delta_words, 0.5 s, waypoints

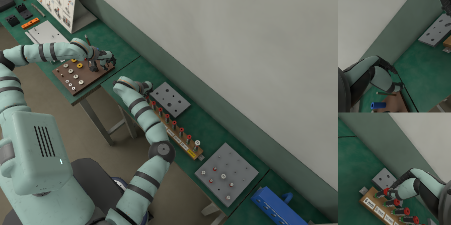R -106 911 557, 0 100 1, 73 -1 69, 0, tips 13 32 105, 14 46 105, 5 38 54. L -286 884 700, 0 100 0, -73 0 -68, 17, tips 13 -19 104, 13 -60 106, 5 -37 62. Base. Camera 1836, 0 89 45, 100 0 0

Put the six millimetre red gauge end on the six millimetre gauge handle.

R down 5 tipaway 0t500498500i500502500m500500500 L right 0 open 1t500500500i500501500m500500500 B500500500
